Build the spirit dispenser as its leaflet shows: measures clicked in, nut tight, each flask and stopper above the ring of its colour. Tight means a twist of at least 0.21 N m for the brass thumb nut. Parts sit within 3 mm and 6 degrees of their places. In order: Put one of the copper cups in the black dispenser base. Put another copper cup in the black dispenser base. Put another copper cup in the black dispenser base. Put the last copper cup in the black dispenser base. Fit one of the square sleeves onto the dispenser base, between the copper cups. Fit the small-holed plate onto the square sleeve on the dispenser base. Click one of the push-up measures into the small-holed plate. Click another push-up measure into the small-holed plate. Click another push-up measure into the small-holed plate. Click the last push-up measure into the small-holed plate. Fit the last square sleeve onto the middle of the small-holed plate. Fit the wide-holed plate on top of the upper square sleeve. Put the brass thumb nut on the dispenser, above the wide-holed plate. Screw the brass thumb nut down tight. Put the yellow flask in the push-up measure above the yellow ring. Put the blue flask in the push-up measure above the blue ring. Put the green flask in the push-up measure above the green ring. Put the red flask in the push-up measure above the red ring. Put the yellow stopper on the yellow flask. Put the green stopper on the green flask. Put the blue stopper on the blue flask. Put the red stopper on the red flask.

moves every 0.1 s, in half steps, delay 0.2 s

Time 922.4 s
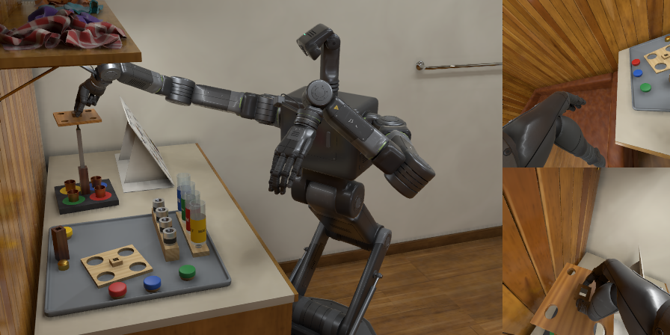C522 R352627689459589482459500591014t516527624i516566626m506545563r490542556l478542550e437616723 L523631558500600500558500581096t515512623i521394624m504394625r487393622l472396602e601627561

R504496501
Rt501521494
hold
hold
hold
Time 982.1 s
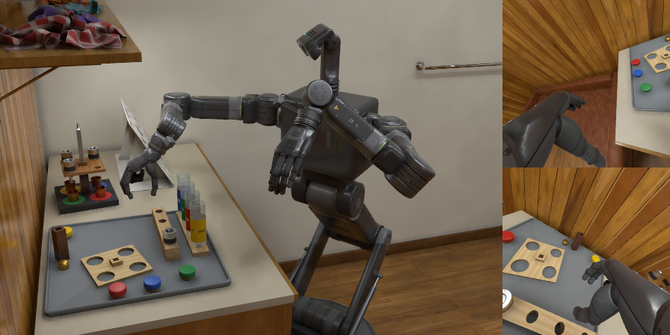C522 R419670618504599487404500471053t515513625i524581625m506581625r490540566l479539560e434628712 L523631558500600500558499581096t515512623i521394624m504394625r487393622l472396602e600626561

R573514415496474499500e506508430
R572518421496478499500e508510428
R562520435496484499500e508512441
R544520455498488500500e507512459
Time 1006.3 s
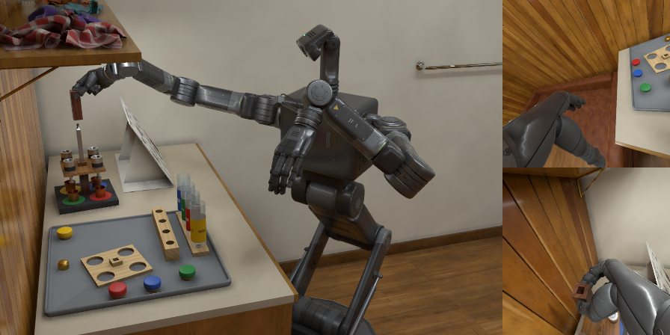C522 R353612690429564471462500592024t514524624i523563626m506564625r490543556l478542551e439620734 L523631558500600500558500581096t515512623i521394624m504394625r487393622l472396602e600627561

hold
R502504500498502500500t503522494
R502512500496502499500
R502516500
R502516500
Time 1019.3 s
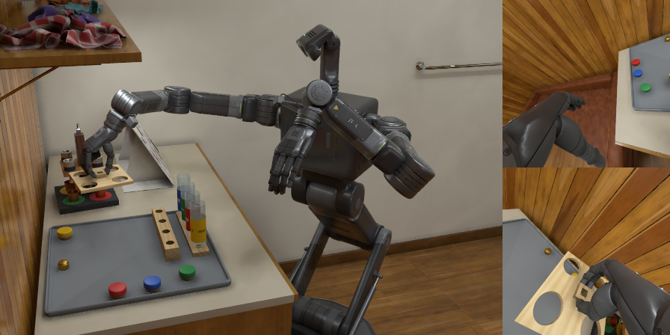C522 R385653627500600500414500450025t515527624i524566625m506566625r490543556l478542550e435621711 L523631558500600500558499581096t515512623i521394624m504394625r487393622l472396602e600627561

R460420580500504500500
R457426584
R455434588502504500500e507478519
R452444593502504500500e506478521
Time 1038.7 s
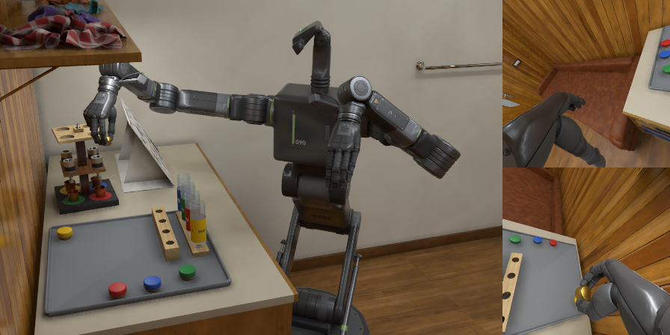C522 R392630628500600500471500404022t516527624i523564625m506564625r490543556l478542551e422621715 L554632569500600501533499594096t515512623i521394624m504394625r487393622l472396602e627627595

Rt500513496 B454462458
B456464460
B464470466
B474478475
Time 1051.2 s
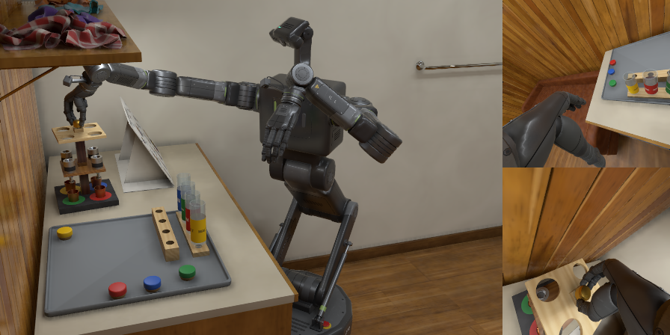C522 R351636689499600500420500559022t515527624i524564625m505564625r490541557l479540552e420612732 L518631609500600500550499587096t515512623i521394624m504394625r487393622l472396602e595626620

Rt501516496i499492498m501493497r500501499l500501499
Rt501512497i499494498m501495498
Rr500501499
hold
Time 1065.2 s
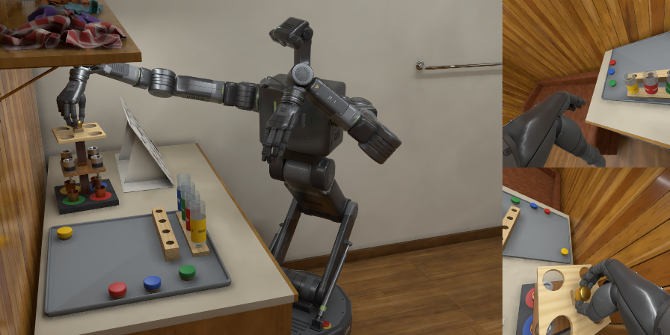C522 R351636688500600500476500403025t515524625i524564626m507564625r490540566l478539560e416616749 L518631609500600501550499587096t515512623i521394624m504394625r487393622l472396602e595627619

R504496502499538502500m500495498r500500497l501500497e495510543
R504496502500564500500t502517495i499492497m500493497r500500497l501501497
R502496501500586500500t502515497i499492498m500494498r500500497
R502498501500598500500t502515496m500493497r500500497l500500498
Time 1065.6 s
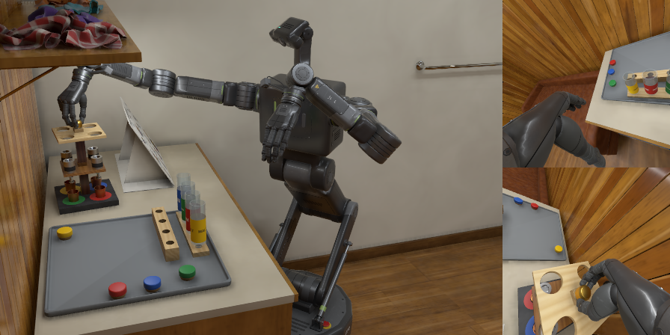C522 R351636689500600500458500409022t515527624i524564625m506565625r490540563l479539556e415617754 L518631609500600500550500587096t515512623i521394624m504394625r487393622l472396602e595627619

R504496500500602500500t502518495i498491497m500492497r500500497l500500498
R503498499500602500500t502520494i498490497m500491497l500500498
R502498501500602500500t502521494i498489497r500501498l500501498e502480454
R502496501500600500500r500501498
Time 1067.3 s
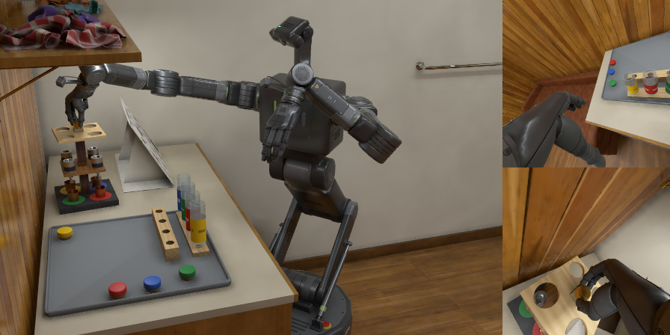C522 R351637689500600500427500568022t516527624i524565625m506564625r490543556l478542551e422611727 L518631609500600500550500587096t515512623i521394624m504394625r487393622l472396602e595627620

Rt500499500i500501500m500501500
R504496500500498500500t500499500i500502500m500502500
R504498500500488500500t500498500i499502500m500502500r500500499
R504498500500474500500t500498500i500503500m500503500e486502543
R504498502500450500500t499497500i500505500m500505500r500498503l500499503
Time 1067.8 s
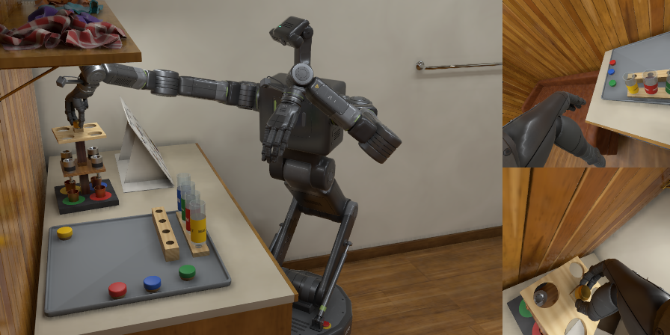C522 R351636689500600500426500567026t516525624i524566626m506566625r490543556l478542551e422611728 L518631609500600500550500587096t515512623i521394624m504394625r487393622l472396602e595627620

R504496502500424500500i500503500
R504496502498406499500i500502500r500498507l501498506
R503496504498400499500l500499504
R504498502498400499500l500500502
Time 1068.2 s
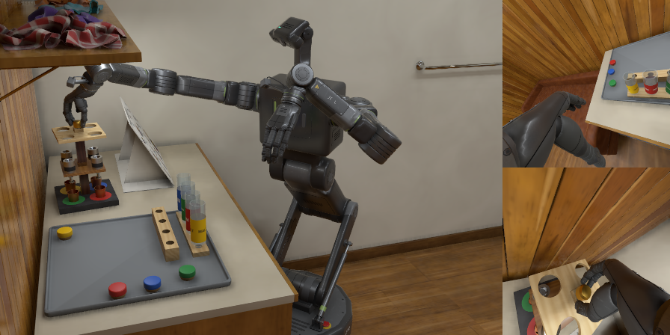C522 R351637688500600501409500541033t516523624i524571626m506571625r490541558l478541553e418612740 L518631609500600501550499587096t515512623i521394624m504394625r487393622l472396602e595627620

R504498500500400500500r500500502l500500502e496514566
R503498499497398501500r500500502l501499503
R502494501497398501500r500500502
R501496503498398499500r500500502
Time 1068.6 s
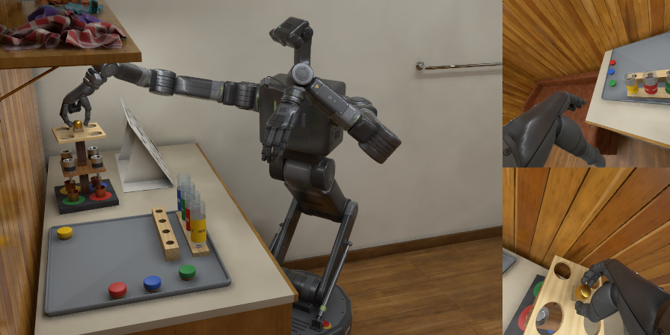C522 R352637689500600501406500465034t516522625i524571626m506572625r490540564l478539557e415617759 L518631609500600501550499587096t515512623i521394624m504394625r487393622l472396602e595627620

R502496501498398499500
R503498499498410499500
R503496499499432502500
R504496500499458502500
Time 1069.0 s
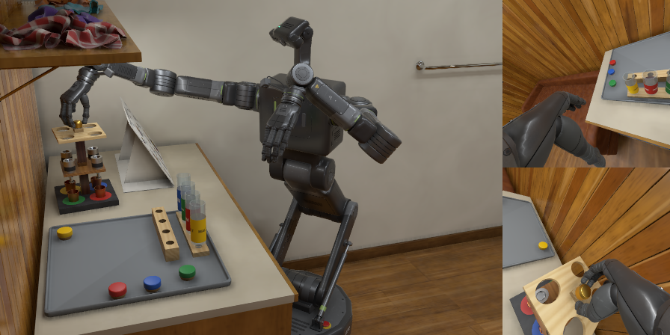C522 R352637689500600501444501417034t516522625i524571626m506572625r490540566l479539560e415618759 L518631609500600500550500587096t515512623i521394624m504394625r487393622l472396602e595627620

hold
hold
R503496504500500500500
hold
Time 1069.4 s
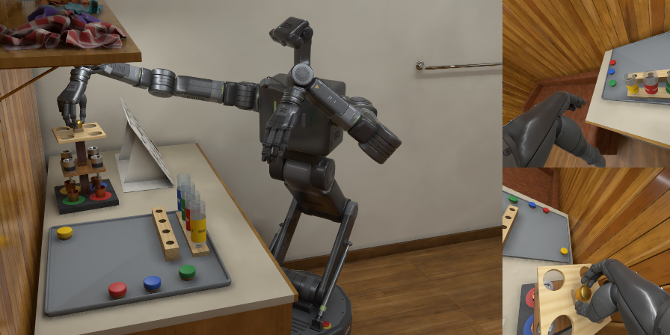C522 R352637688500600500474500403034t516522625i524571626m506572625r490540566l479539560e416616751 L518631609500600501550499587096t515512623i521394624m504394625r487393622l472396602e595627620

hold
R504496497t499503500i500496500m500497500
R502496496500502500500t499505500i500494500m500495500
Rt500505500i500494500m500495500
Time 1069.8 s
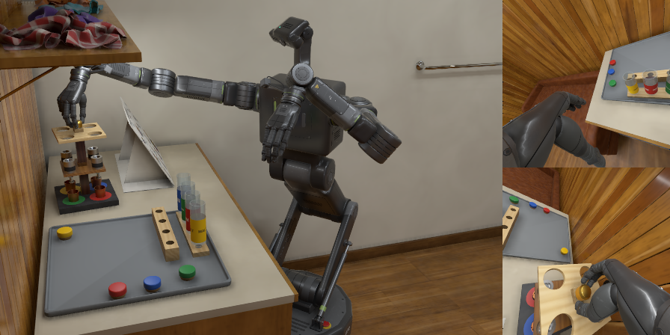C522 R351637689500600500474500403034t516522625i524571626m506572625r490540566l479539560e416616751 L518631609500600500550500587096t515512623i521394624m504394625r487393622l472396602e595627620

R502498501500504500500t500505500i500494500m500495500
Rt500500499i500494500m500495500
Ri500499500m500495500
R504498500502502501500t500506499i499496499m500498499
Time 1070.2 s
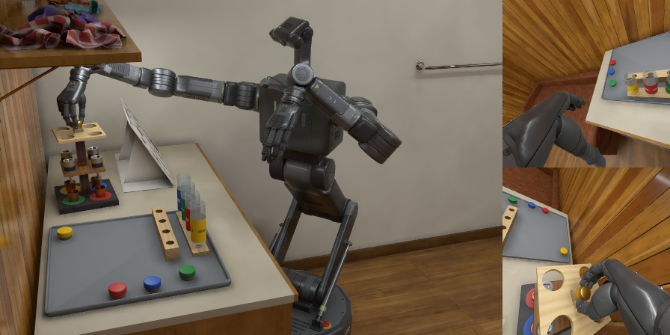C522 R351636688500600500473500404025t515525625i524565626m506566625r490540566l479539560e416616750 L518631609500600500550500587096t515512623i521394624m504394625r487393622l472396602e595627620

R504498502502506501500t501516497i499493498m500496498r500500498l500501498
R504496502499520502500t502523495i498490497m500493497r500500497l501500497
R504496502499536502500t502518495i499492497m500494497l501500497
R504498502500564500500i498492497r500500497l501501497e500508547
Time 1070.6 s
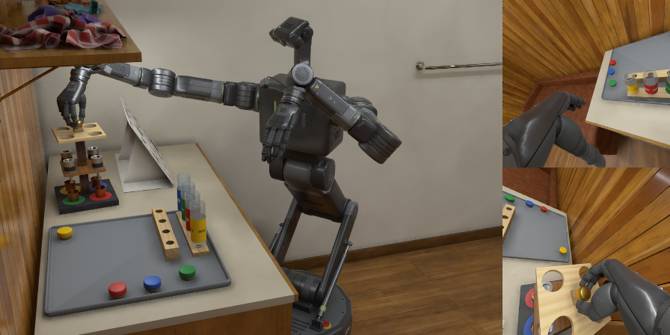C522 R351637688500600500471500404023t514526624i524563626m506564625r490540566l479539559e416616751 L518631609500600501550499587096t515512623i521394624m504394625r487393622l472396602e595627620

R502498501500586500500t502516496i498491497r500500497l501500497
R502498501500600500500t503517495m500493497l500500498
R502498501500602500500t503519495i498489497m500491497r500500497l500500498
R502498501500602500500t503521494i498488497l500500498
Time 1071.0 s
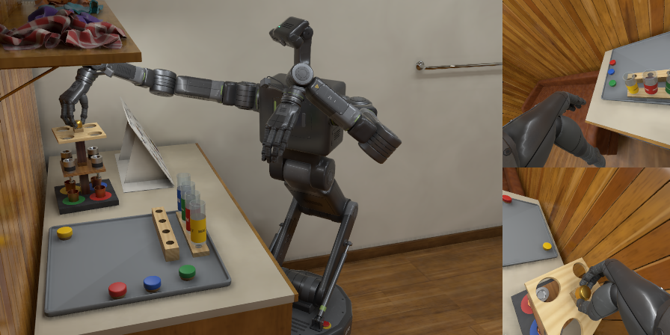C522 R351637688500600501436500423022t514527624i524564626m506565625r490540561l479540555e415618760 L518631609500600500550500587096t515512623i521394624m504394625r487393622l472396602e595627620

R502498501499604502500t503522493i498487496m499490496r500501497l500501498e504480454
R504498502499602502500
R504496502500602500500i498488496l500501499
R502498501500602500500r500501499l500501499
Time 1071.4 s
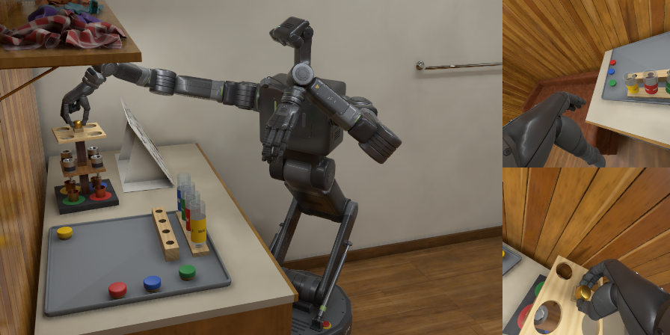C522 R351637688500600500402500482021t515527624i524563626m506564625r490540558l479540553e415616756 L518631609500600501550499587096t515512623i521394624m504394625r487393622l472396602e595627620

R504496502500600500500
R504496502500580500500
R504496502500556500500r499501499l500501499
R505496503502528501500
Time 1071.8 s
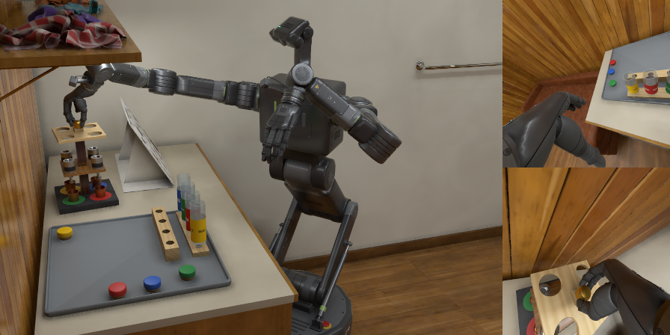C522 R351637688500600499413500550021t515527624i525563626m506564625r490542557l478541551e419612737 L518631609500600500550499587096t515512623i521394624m504394625r487393622l472396602e595627620

R505496503502510501500
hold
hold
hold
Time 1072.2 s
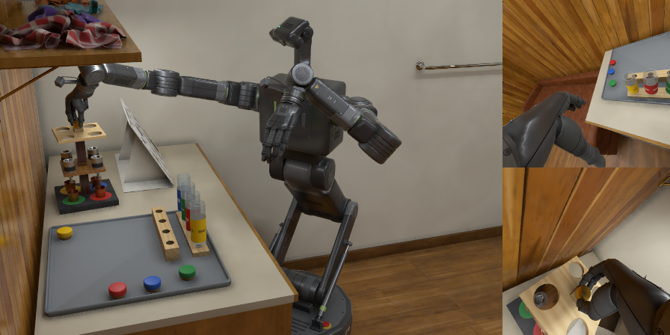C522 R351637689500600500429500570021t515527624i525563626m506564625r490542556l478542551e423610726 L518631609500600501550499587096t515512623i521394624m504394625r487393622l472396602e595627620

Rt501511497i499494498m500495498
R504496500500498500500t500499500i500499500m500499500
Ri500501500m500501500
R504496500500494500500t500499500i500502500m500502500
R507498499500480500500t500499500i500502500m500502500
R504498500500462500500t500498500i500502500m500503500
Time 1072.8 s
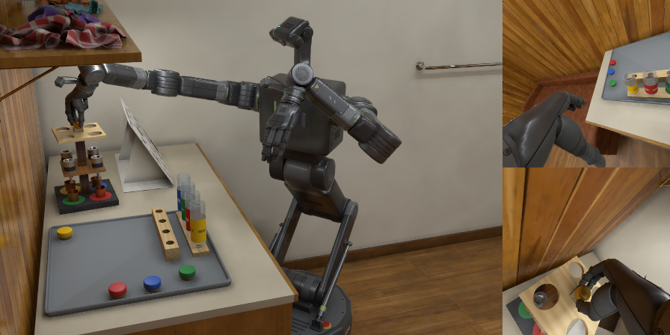C522 R351637689500600500429500570024t515525625i525564626m506565625r490542556l478542551e423610726 L518631609500600500550500587096t515512623i521394624m504394625r487393622l472396602e595627620

R504498502500434500500t500496500i499507499m500505500r500500503l500499503e470512590
R504496502498412499500t500497500m500505500r500499504
R504498505498400499500i499504500m501502500r501497504l501498506
R504496502498396499500i499500500r500499505l500499503
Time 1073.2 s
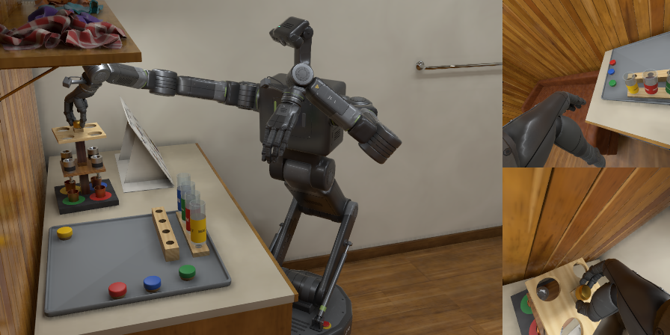C522 R351637688500600501413500550030t515523624i525568626m506569625r490542557l478542551e419612737 L518631609500600501550499587096t515512623i521394624m504394625r487393622l472396602e595627620

R502496501498394499500l500500503
R503496499498396499500i500499500r500500504l500500502e499514561
R502496501497396501500t500501500r500500502
R502496501497396501500r500500502l501500501
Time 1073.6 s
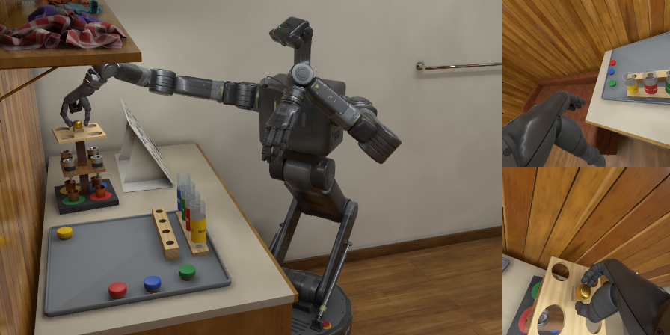C522 R352637689500600501404501473035t515522624i523572625m507571625r490541563l478540557e415617758 L518631609500600500550500587096t515512623i521394624m504394625r487393622l472396602e595627620

R501496503498394499500l501500501
R502496501498400499500r500500501
R503496499497420501500
R503496499497442501500l500499501
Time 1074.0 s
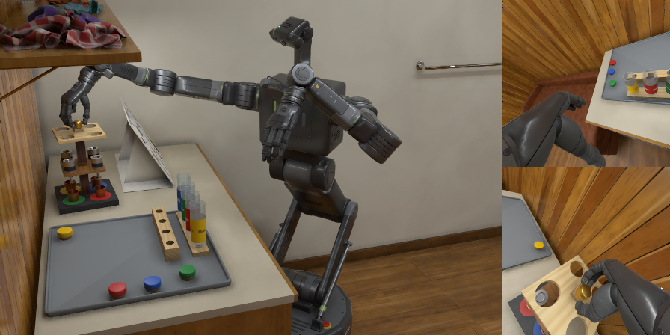C522 R352637689500600501438501421034t515522624i524572625m507571625r490540565l479540558e415618759 L518631609500600500550500587096t515512623i521394624m504394625r487393622l472396602e595627620

R504494500499468502500
hold
hold
R503498504
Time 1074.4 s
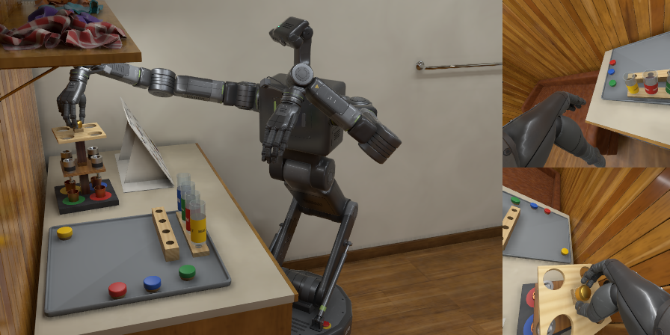C522 R352637688500600500477500403034t515523624i524572625m507571625r490540566l479539559e416615750 L518631609500600501550499587096t515512623i521394624m504394625r487393622l472396602e595627620

hold
Rt500505500i500495500m500495500
R501496498500502500500
Rt500505500i500495500m500495500
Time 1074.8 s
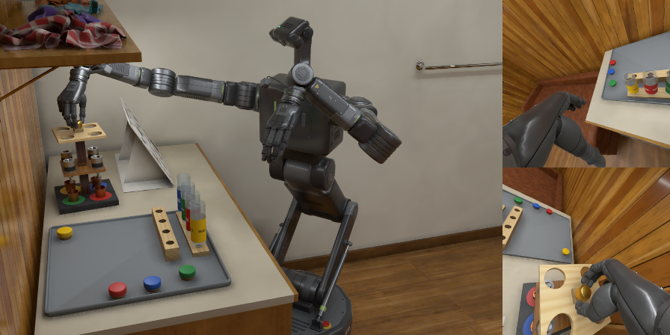C522 R352637689500600500478500403034t515523624i524572625m507571625r490540566l478539559e416615750 L518631609500600500550500587096t515512623i521394624m504394625r487393622l472396602e595627620

R503496499500502500500t500500499i500495500m500495500
R504498500500504500500i500495500m500495500
Ri500497500m499500500
Rt501510499i499497499m500497499l501500499
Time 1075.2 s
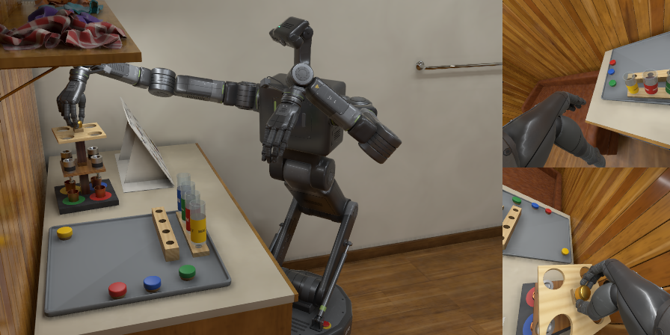C522 R351637688500600500477500403025t515525625i524566626m507566625r490540566l478539559e416615749 L518631609500600500550500587096t515512623i521394624m504394625r487393622l472396602e595627620

R504496502500502500500t502518496i499494498m500494497r500500497l501500497
R504496502500512500500m500493497
R504496500499526502500i499492498m499492497r500500497l501500497
R504496500500550500500r500500497l501500497
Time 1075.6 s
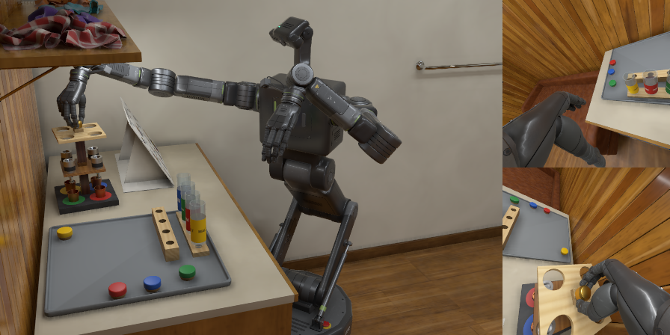C522 R351637688500600500475500403023t515527624i524564626m507565626r490540565l479539558e416616750 L518631609500600501550499587096t515512623i521394624m504394625r487393622l472396602e595627620

R502496501500576500500e500508550
R502498501502594501500m500492497r500500497l500500498
R504498502500602500500t502518495i498491497m500492497r500500497l500500498
R502498501500602500500t502520494m500491496l500501498
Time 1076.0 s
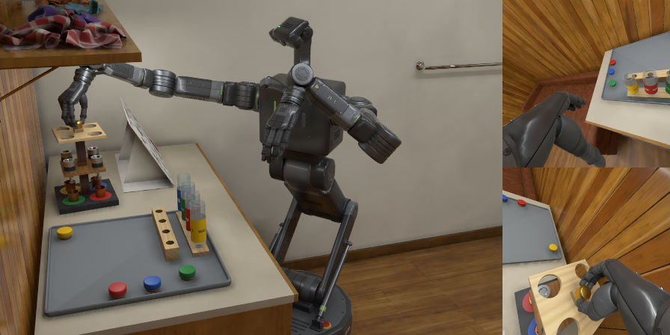C522 R351637688500600500446500416022t515527624i524564626m506564625r490540561l479539555e415618758 L518631609500600500550499587096t515512623i521394624m504394625r487393622l472396602e595627620

R502496501500602500500t502522493i498489496m500489495r500501498e503484465
R504496502500604500500m500490496l500501499
R504496502500604500500r500501499l500501499
R504496502500602500500r499501499
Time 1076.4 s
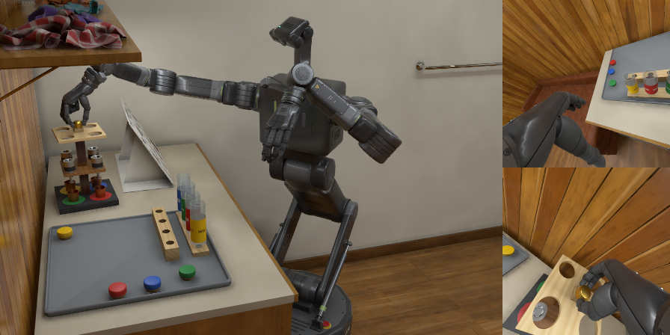C522 R351637688500600500404500470021t515527624i524564625m506564625r490540558l479540552e415617757 L518631609500600501550499587096t515512623i521394624m504394625r487393622l472396602e595627620

R504496502502602501500e524472395
R504496502502590501500
R504496502502568501500r500501499l500501499
R504496502500540500500
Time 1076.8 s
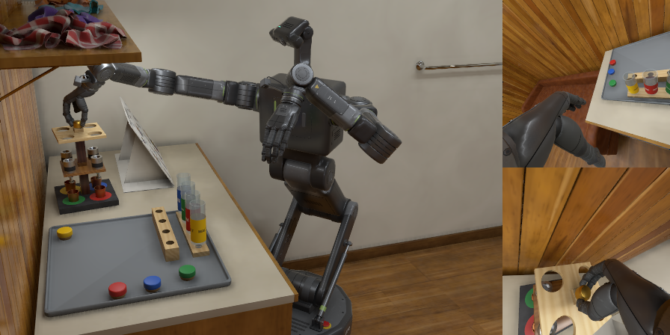C522 R351637689500600499408501540021t515527624i524563625m506564625r490541557l479541551e418612741 L518631609500600500550499587096t515512623i521394624m504394625r487393622l472396602e595627620

R505496503499518502500
hold
hold
hold
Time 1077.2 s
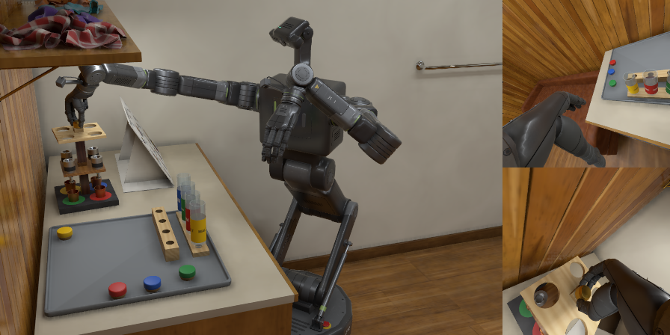C522 R351637689500600500427500568021t515527624i524564625m506564625r490542556l478542551e422610728 L518631609500600501550499587096t515512623i521394624m504394625r487393622l472396602e595627620

R504496500t502516496i498492498m500492497r500501500
R504496500500498500500t501506499i499497499m500497499
R504496500500496500500t500499500i500501500m500501500r500499500
R504496500500494500500t500499500i500501500m500501500r500499500
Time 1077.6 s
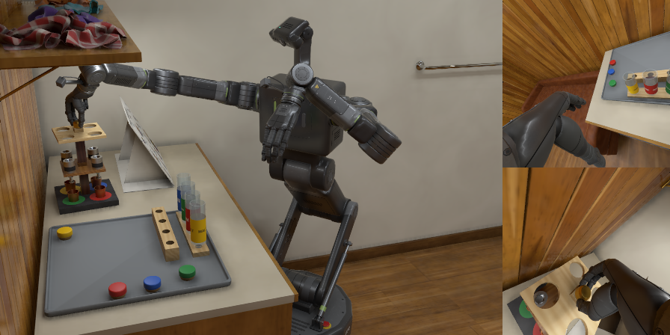C522 R351637689500600500427500568022t515527624i524564625m507564625r490542556l478542551e422610728 L518631609500600500550500587096t515512623i521394624m504394625r487393622l472396602e595627620

R504496500500482500500t500498500i500501500m500502500
R504496500500464500500t500498500i500502500m500502500
R504498502500438500500t500496500i500505500m500505500r500500501l500499501
R504498502500418500500t500497500i500505500m500505500r500498503l500499503
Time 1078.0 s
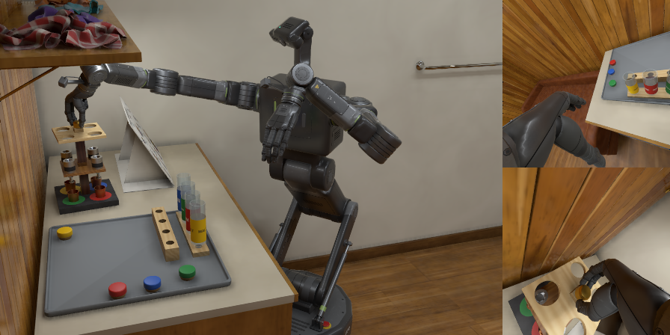C522 R351637688500600500421500562026t515525624i524566626m507567626r490542556l478542551e421610730 L518631609500600501550499587096t515512623i521394624m504394625r487393622l472396602e595627620

R504498502500404500500r500499506l501497504
R504496502500402500500i499501500m500501500r500499504l501498505e489514589
R504496502498402499500r500500503
R504496502498400499500r500500502
